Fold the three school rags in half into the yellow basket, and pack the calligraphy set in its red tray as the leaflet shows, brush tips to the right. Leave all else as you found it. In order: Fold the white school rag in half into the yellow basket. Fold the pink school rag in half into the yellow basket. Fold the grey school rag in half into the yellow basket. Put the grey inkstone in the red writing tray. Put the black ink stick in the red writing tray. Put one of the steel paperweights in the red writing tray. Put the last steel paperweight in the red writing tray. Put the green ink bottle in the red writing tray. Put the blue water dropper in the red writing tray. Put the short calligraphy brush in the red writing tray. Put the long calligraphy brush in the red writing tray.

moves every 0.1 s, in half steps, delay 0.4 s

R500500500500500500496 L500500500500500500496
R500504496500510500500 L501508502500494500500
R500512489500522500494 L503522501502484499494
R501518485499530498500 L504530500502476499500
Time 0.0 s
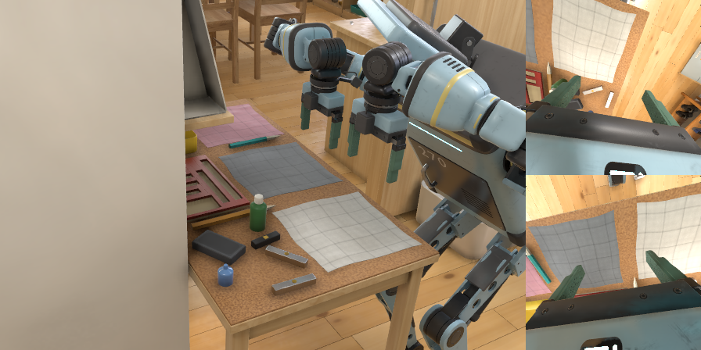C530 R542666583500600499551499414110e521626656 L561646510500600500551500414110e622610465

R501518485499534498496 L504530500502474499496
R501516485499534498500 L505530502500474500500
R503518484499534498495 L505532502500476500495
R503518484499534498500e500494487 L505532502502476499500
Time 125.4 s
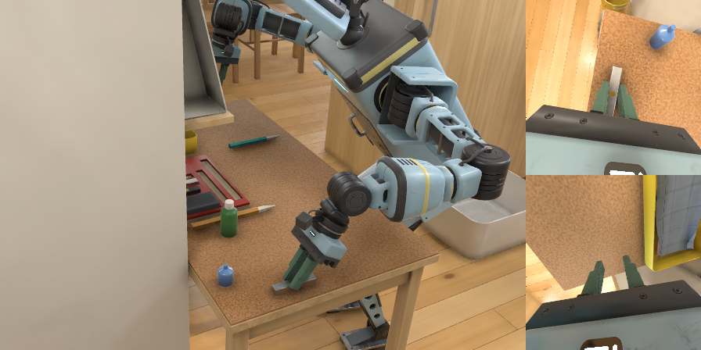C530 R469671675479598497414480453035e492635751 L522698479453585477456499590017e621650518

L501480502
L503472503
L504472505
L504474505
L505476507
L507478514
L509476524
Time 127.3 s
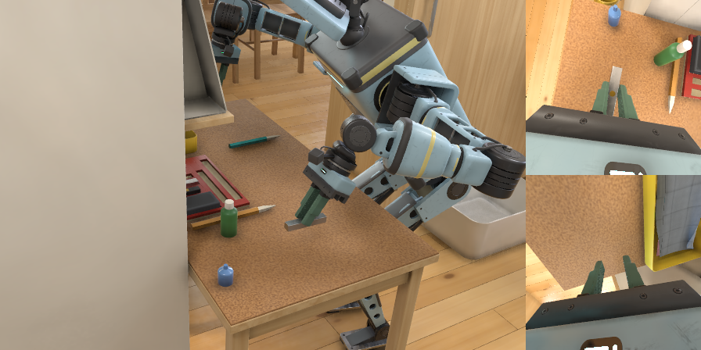C530 R469671675479598497414480453035e492635751 L528679514452585477456500590017e629650520

L454500571
L453500573
Re498500501 L450502578e406480494
L448502579e397478500
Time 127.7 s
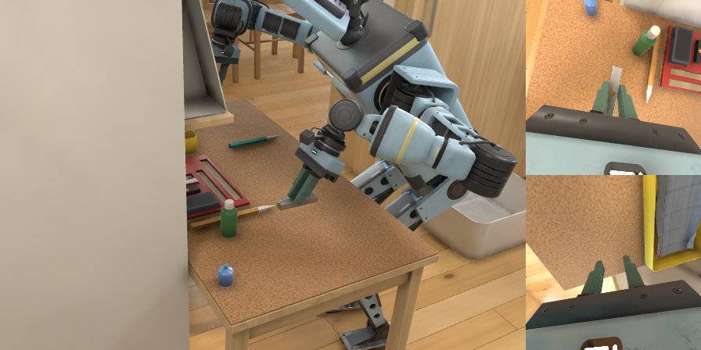C530 R469671675479598497414480453035e492635751 L521678532453585476455500589017e617648517

L447500575e397482509
L450502572500498500500e400484514
L452502567e407482520
L453502562
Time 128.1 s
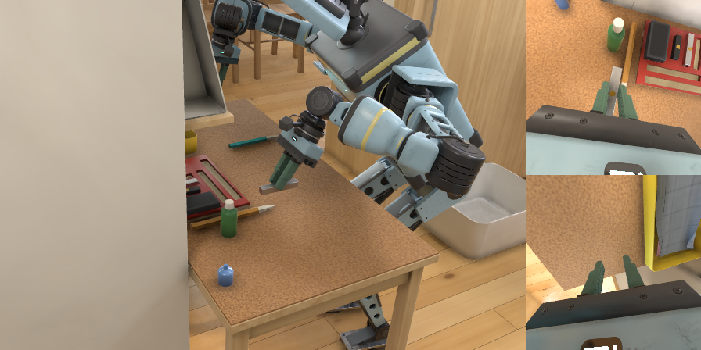C530 R469671675479598497414480453035e492635751 L511678547453585477455500589017e597644515

L451504557
L448504549
L439508542
L429510539
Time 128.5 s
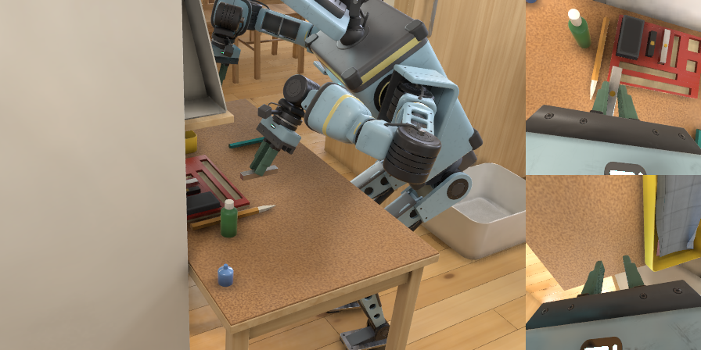C530 R469672675479598497414480453035e492636751 L500679563453585476454500589017e576641519

L425512534e434498540
L421512529e437498543
L421512523e444504540
L423514518e449508540
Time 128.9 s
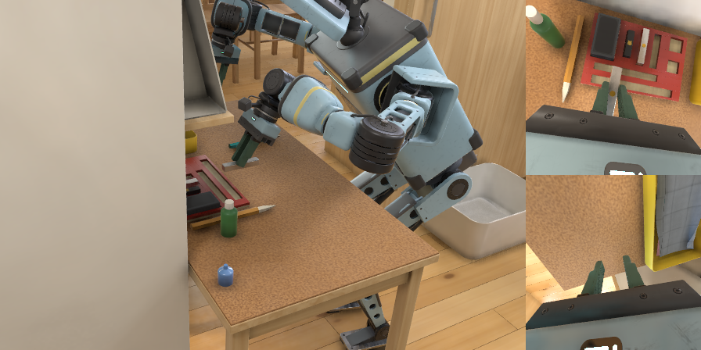C530 R469671675479598497414480453035e492636751 L488681573453585476454500589017e559641527

L428514512e456506538
L434514507e462504535
L445516501
L456514497501498502500
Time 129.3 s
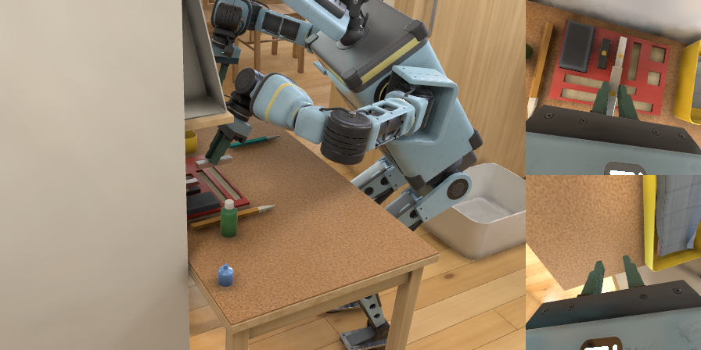C530 R469672675479598497414480453035e492636751 L470684579453585476454500589017e546641536

L467514493
L476514492
L480514492
L482514492
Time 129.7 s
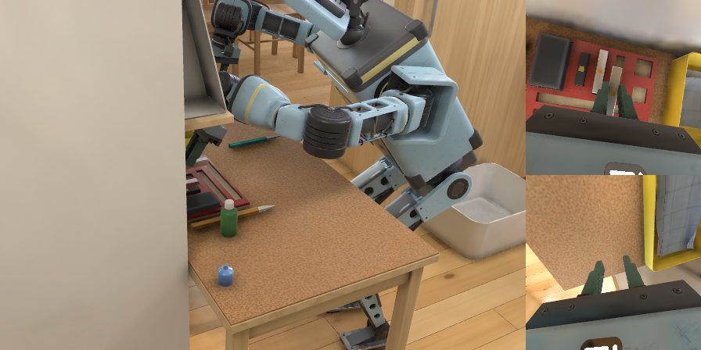C530 R468671675479598497414480453035e492636751 L456688581453585476453499588017e540643542

L486516492
L489516493
hold
L497500499
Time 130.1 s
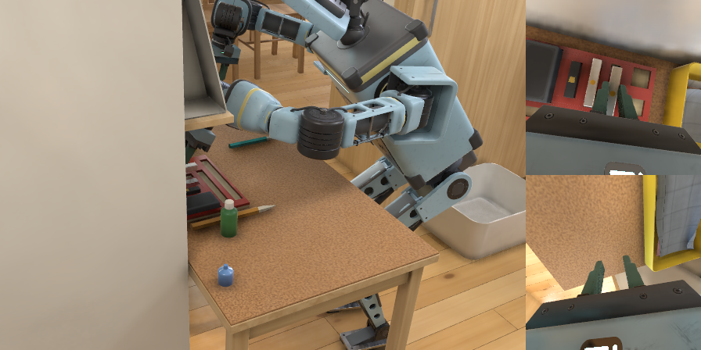C530 R469671675479598497414480453035e492636751 L451691579453585476453499588017e538645544

hold
hold
hold
L501500502
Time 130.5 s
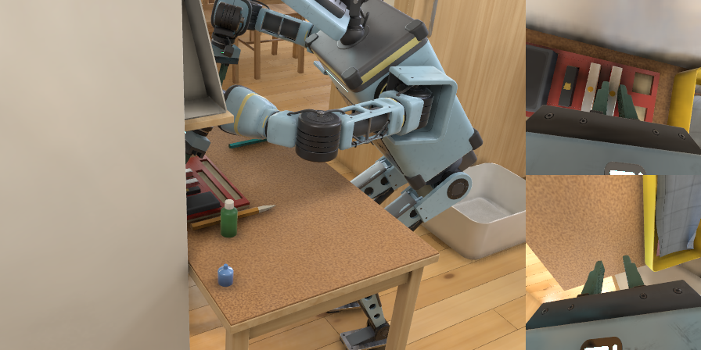C530 R469671675479598497414480453035e492636751 L449694578453585476453499588017e537646545

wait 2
L502500499
L502502499
L500504500
L500504500
L501504502
L500504500
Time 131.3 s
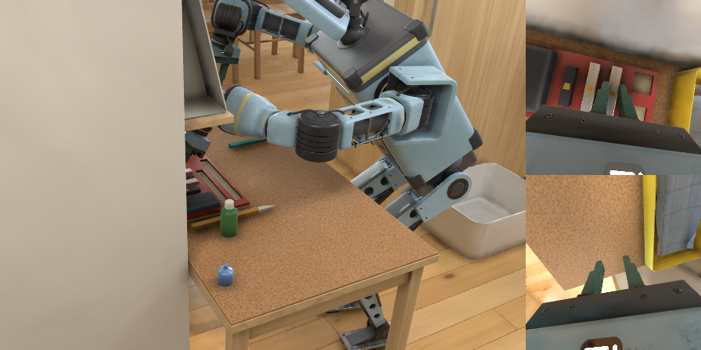C530 R469671675479598497414480453035e492636751 L449694578453585476453499588017e537647545

L500506500
L500506500
hold
hold
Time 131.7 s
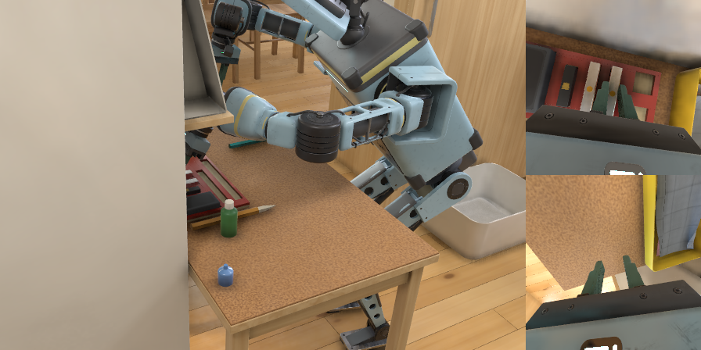C530 R469671675479598497414480453035e492636751 L449695578453585476453499588017e537647545

L500500500500500500504
L500500500500500500510
hold
hold
hold
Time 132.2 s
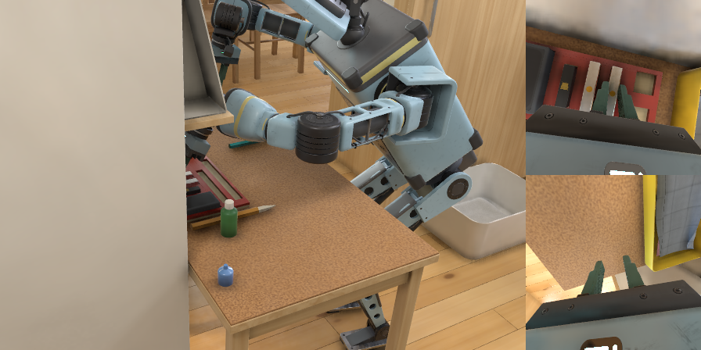C530 R469671675479598497414480453035e492636751 L449696578453585476453499588017e537648545

L501498502
L503496501
L505492502
L510486505
L514478510
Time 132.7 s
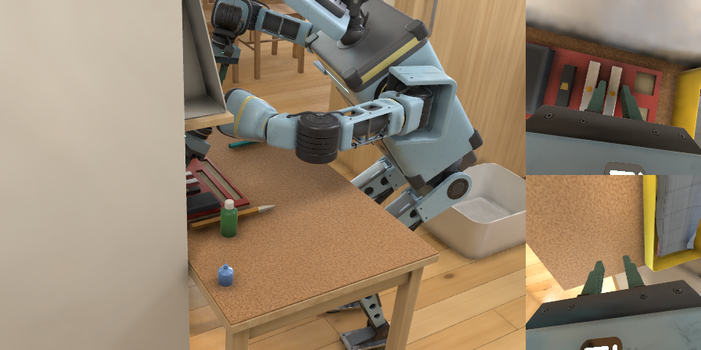C530 R469671675479598497414480453035e492636751 L449696578453585476453499588027e537648545

L519472512
L519470512
L513480506
hold
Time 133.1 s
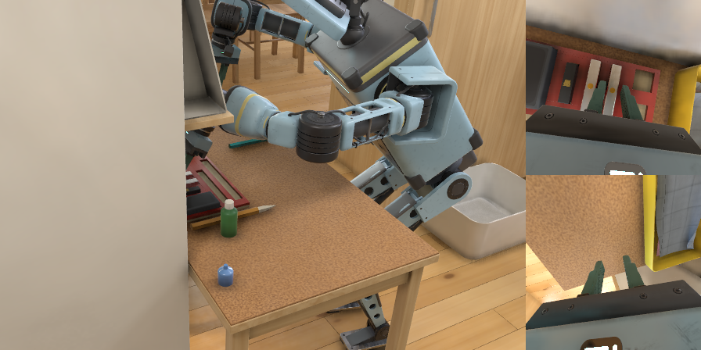C530 R469671675479598497414480453035e492636751 L452692580453585476453499588027e538646544

hold
hold
L533488496499504503504
L567474492498506505508e545480455
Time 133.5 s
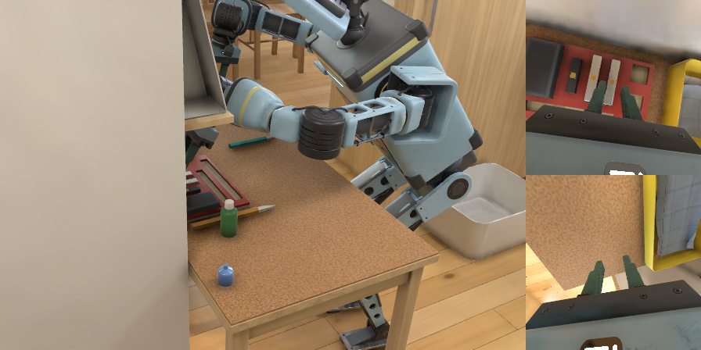C530 R469671675479598497414480453035e492636751 L454689581453585476453499588027e539644543

L580468485498506505500
L577474482500508504505
L570482476500508504500
L565488469498508505504
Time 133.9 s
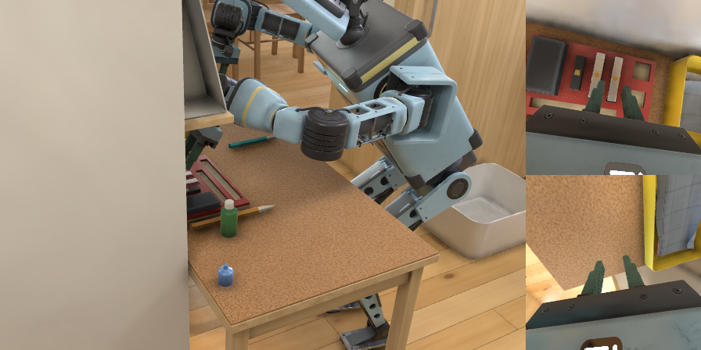C530 R468672675479598497414480453035e492636751 L461686580451584476455499589035e543642538

L563494464498508505500
L561498458498508505504
L558500455498508505500
L557502451498510507504
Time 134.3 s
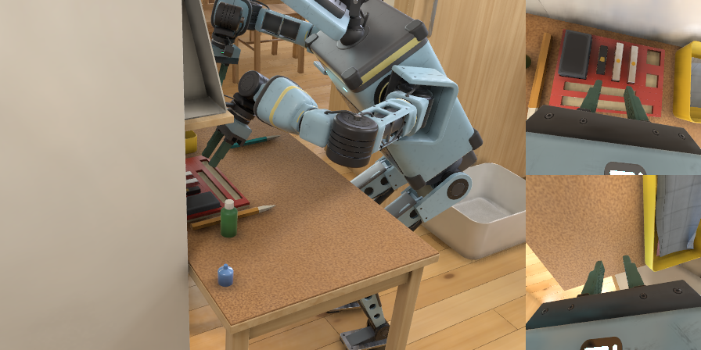C530 R469671675479598496414480453035e492636751 L477681575446581478461498592044e557641528

L555502447498510507500
L554500446496510508504
L549500443496510508500
L542504442498510507500
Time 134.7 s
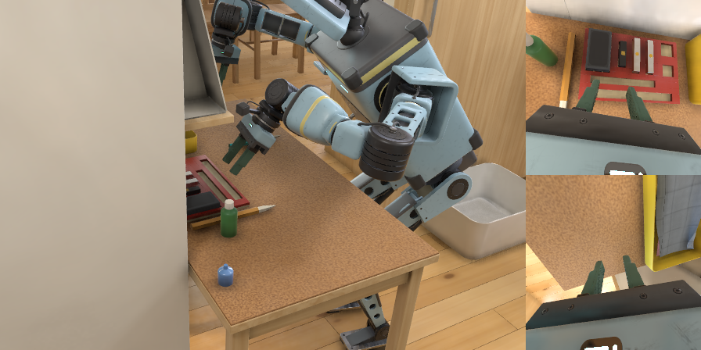C530 R469671675479598496414480453035e492636751 L490681565440578481467498594052e576644519

L535508434498508505500
L530512427498508505500
L524518421498508507500
L516524417498508507504
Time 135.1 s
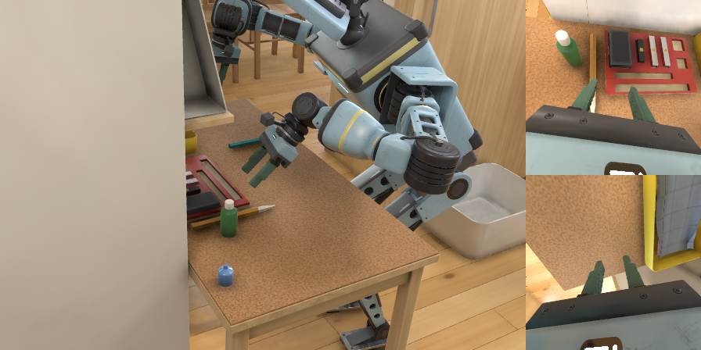C530 R469671675479598496414480453035e492636751 L501682552435574484475498597056e599647515

L506526430498508507500
L496522448498508507500
L484518468
L479516482
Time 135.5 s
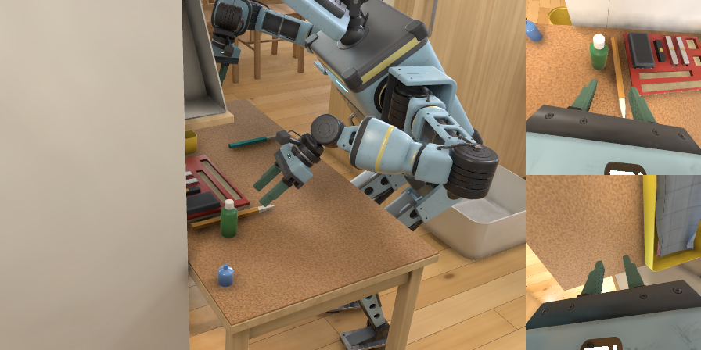C530 R469671675479598496414480453035e492636751 L506685535430571487481499598056e618649517

L473512491
L472510493
L468508499
L467508502
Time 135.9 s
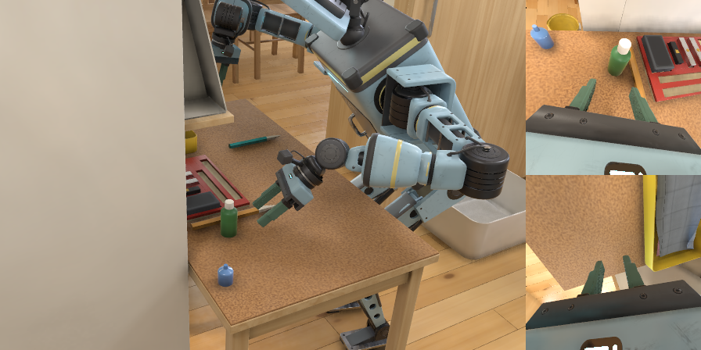C530 R469671675479598497414480453035e492636751 L503690527428568489484499599060e619650517

L477504502
hold
hold
hold
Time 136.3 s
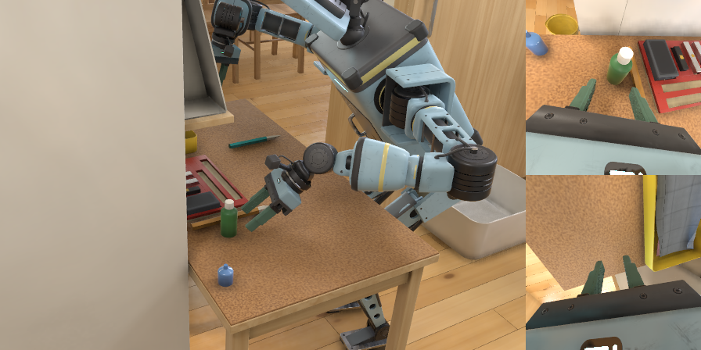C530 R469671675479598497414480453035e492636751 L496692526428568489484499599060e612650516

L487502499
L475504496500500500497
L471504496e471496496
L473504497e473494497
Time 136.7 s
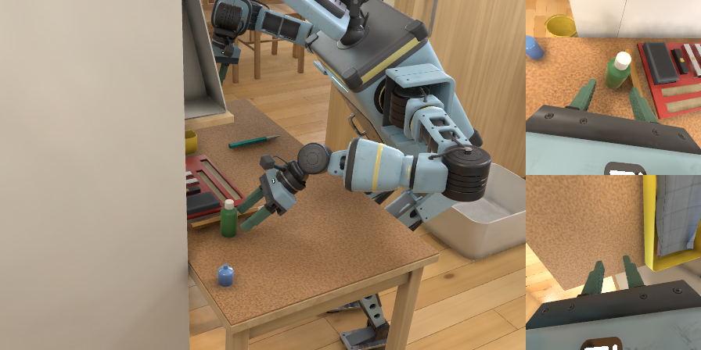C530 R469671675479598497414480453035e492636751 L496692527428568489484499599060e611650516

L475502496
L477504496
L480504497
L482502498500500500497
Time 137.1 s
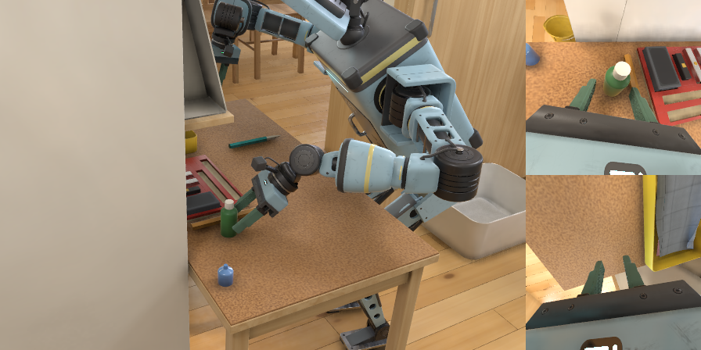C530 R469671675479598497414480453035e492636751 L490693526428568489484499599060e605650515

L482502498
L484502497
hold
hold
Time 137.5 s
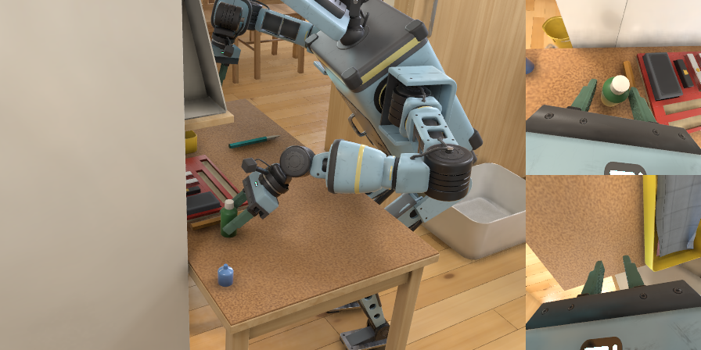C530 R469671675479598497414480453035e492636751 L485693525428568489484499599054e601650515

L502500499500500500497
hold
L500500500500500500497
hold
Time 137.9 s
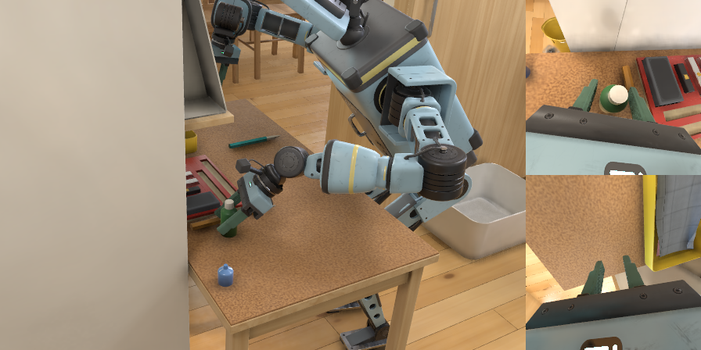C530 R469671675479598497414480453035e492636751 L483694525428568489484499599054e599650515

L500500500500500500497
hold
L500500500500500500497
hold
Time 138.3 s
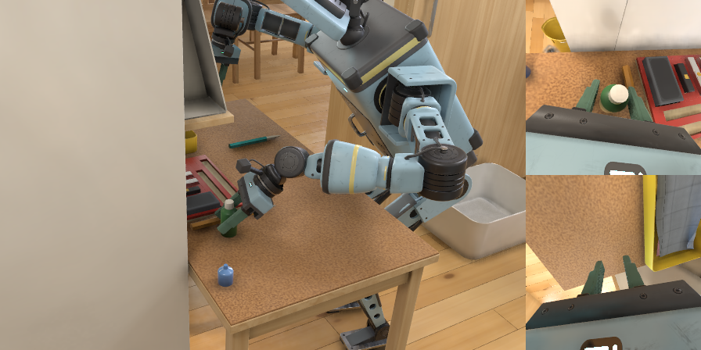C530 R469671675479598497414480453035e492636751 L483694525428568489484499599048e599650515

L500500500500500500497
hold
L500500500500500500497
hold
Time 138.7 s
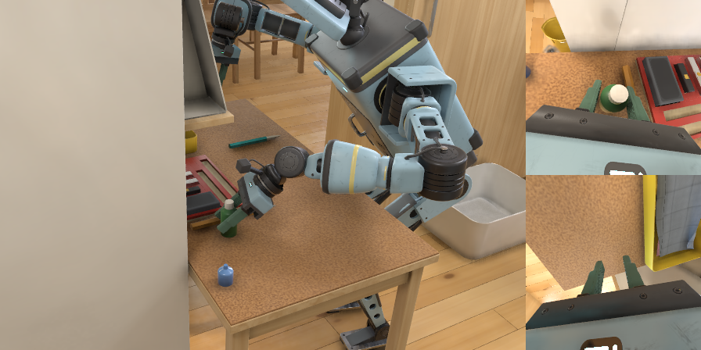C530 R469671675479598497414480453035e492636751 L483694525428568489484499599042e599650515

L500500500500500500497
hold
hold
L500500500500500500497
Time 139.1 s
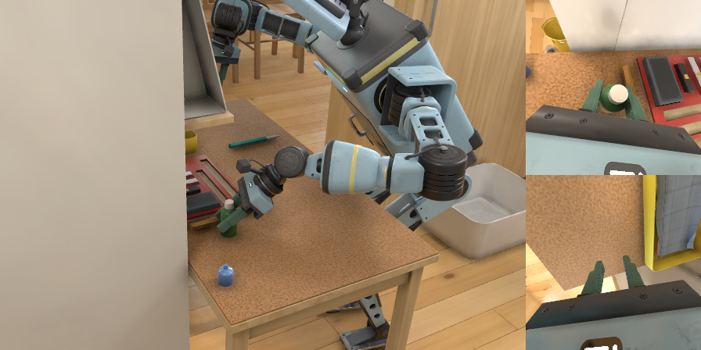C530 R469671675479598497414480453035e492636751 L483694525428568489484499599036e599650515

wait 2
L500488500
L503474501
L503468503
L504472505
L504478505
L502482506
L499486513
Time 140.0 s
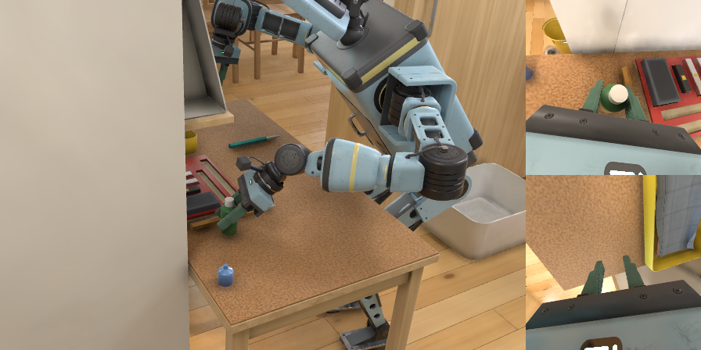C530 R469671675479598497414480453035e492636751 L483690525428568489484499599036e599649515

L493490522
L487492535
L481492546
L476494556e456488503
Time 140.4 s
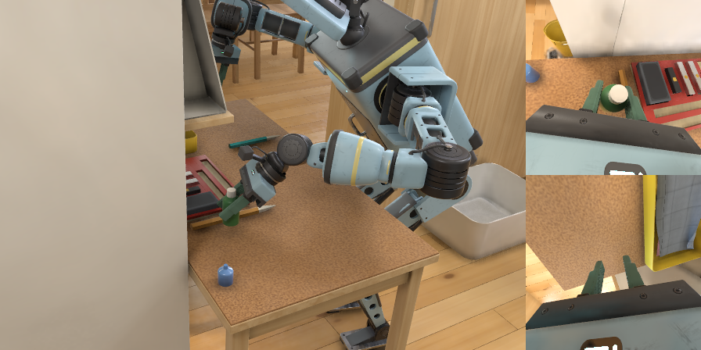C530 R469671675479598497414480453035e492636751 L484686526428568489484499599036e599649515

L471494560e451486506
L469496561e446494509
L469498559e448500509
L468500557e443496513
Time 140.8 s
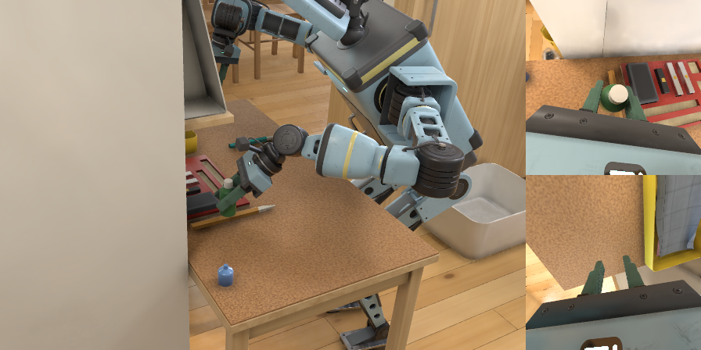C530 R469671675479598497414480453035e492636751 L481684535428568489484499599036e593647515

L463502556
L458496558
L457502561
L450500561
